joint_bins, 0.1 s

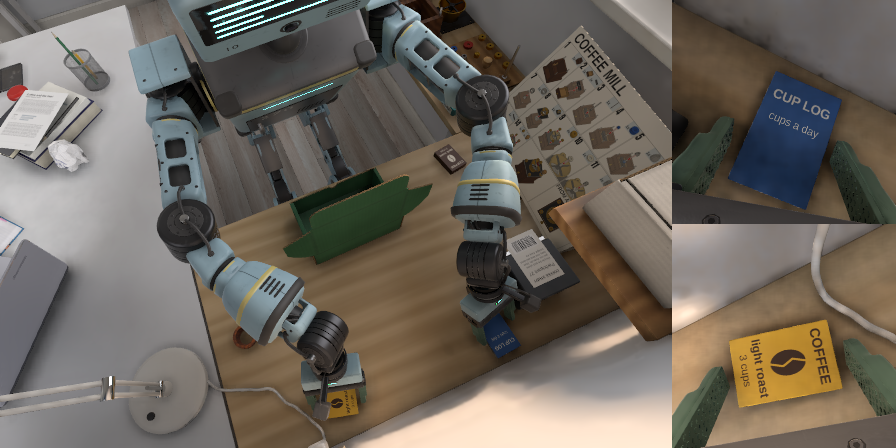R joints 127 14 -103 49 74 -62 58, 786 -185 21, 48 -13 -87, -27 -96 0, 90. L joints 129 15 -112 53 74 -54 62, 796 188 18, 57 11 -82, 22 -97 2, 76. Torso joints 263. Base. Camera 762 -127 816, -39 11 -91, 41 91 -6

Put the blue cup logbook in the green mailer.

128 128 128 127 128 128 128 200 128 128 128 129 128 128 128 168 128 128 128 128
